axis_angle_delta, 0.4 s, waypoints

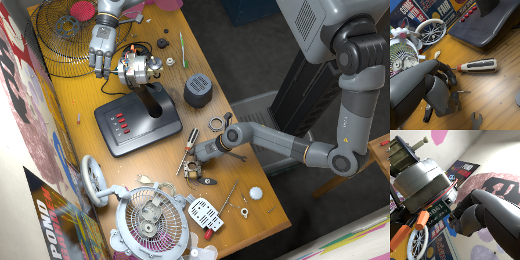R 703 -37 386, 35 49 -80, 30 75 59, 0, tips 16 40 122, 24 49 123, 6 52 122, -13 40 61. L 450 183 15, 0 0 -100, -100 5 0, 5, tips 17 -31 107, 25 -61 109, 6 -44 75, -13 -40 66. Base. Camera 675 587 1384, -16 -35 -93, -94 33 4

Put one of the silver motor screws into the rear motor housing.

right position: 0.0 -0.1 0.6; rotation: -0.40 -0.52 -0.76 0.7; thumb: 0.4 2.7 -1.4; index: -0.1 -1.3 -0.6; middle: 0.0 -1.0 -0.6; ring: 0.0 0.1 -0.4
left position: -0.2 0.0 -0.3; rotation: 0.23 -0.97 0.07 0.1; gripper: 0.5; thumb: 0.0 0.1 0.0; index: 0.0 0.0 0.0; middle: 0.0 0.0 0.0; ring: 0.0 0.0 0.0
base: 0.0 0.0 0.1
